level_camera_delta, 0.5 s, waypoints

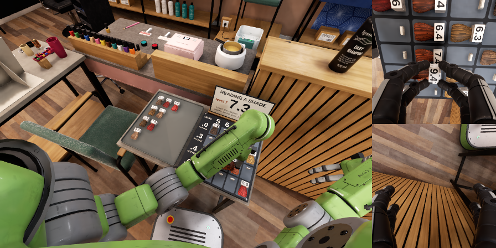R 553 617 158, 0 100 0, -98 0 18, 126, tips 18 -74 147, 18 74 147, -18 74 147, -18 -74 147. L 193 630 248, -1 100 0, 42 0 91, 13, tips 19 15 147, 18 -15 147, -18 -15 146, -18 14 146. Base. Head 10 56. Camera 692, 0 83 55, 100 0 0

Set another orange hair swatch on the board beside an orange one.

R500500500500500500500 L573518474500501499487t500498499i500503499m500502499r500498499 B500500500
